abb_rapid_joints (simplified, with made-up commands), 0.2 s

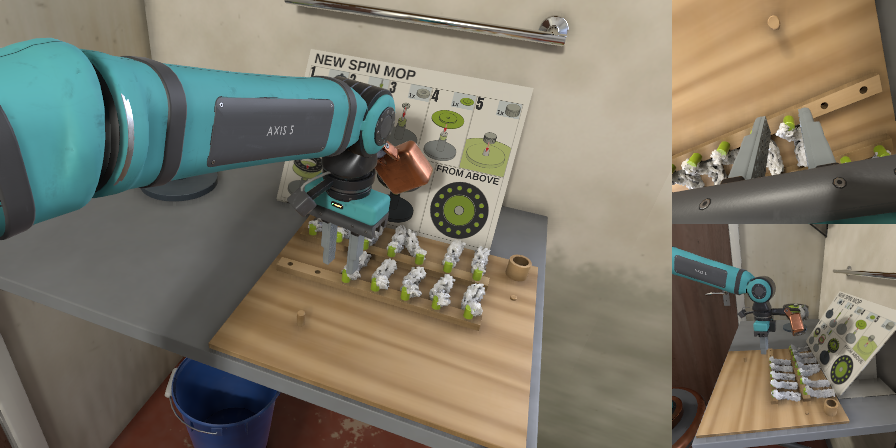R joints 17 1 105 0 74 -1, 635 -172 79, 0 0 -100, 27 96 0, 30. Camera 53 -305 545, 80 20 -56, 28 -96 7
MoveAbsJ [16.7,1.2,104.9,0.0,73.8,-1.3], v10, fine, tool0;
g_MoveTo 29.6;

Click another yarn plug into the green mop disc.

MoveAbsJ [16.7,1.2,105.4,0.0,73.2,-1.3], v10, fine, tool0;
